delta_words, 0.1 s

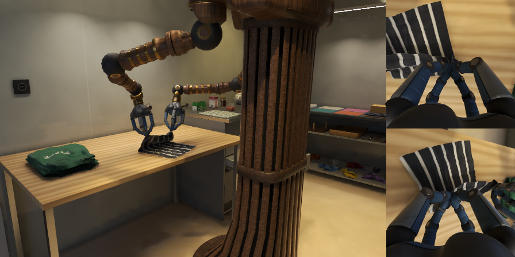R -135 395 1750, -11 84 -53, -99 -12 2, 1, tips 0 -11 175, 10 2 174, -1 10 174, -10 -3 173. L -287 399 1604, 22 95 -22, -1 -22 -98, 5, tips 0 14 174, 9 -1 172, -1 -11 172, -4 2 168. Base. Camera 1319, 0 22 98, 100 0 0

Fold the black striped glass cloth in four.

R right 5 down 2 near 1 tipaway 0 close 1t500522484i469498474m502466472r532503473 L right 6 down 2 near 2 tipaway 0 close 5t500479485i472501478m501529478r522498483 B500500500
